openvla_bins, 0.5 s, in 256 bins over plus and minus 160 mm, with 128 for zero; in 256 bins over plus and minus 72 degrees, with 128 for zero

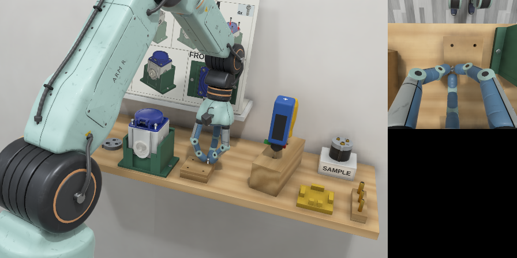R 39 70 1078, -14 96 25, -67 -28 69, 10, tips 0 -13 146, 11 7 146, -11 7 146. Base. Camera 591, 6 -89 -46

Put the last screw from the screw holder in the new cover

129 118 123 128 128 128 11 128 128 128 128 128 128 128 128 128 128 128 128
